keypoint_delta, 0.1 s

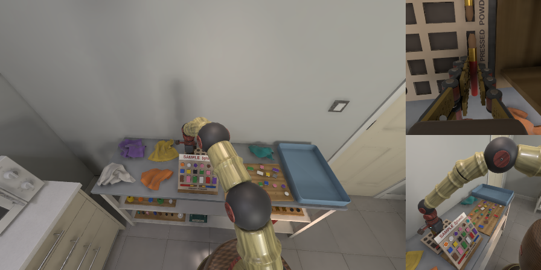R -85 889 657, 0 100 -10, -6 -10 -99, 11. Base. Camera 1742, 0 69 72, 100 0 0

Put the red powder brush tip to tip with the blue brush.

R501513500499500496500501505 B500500500
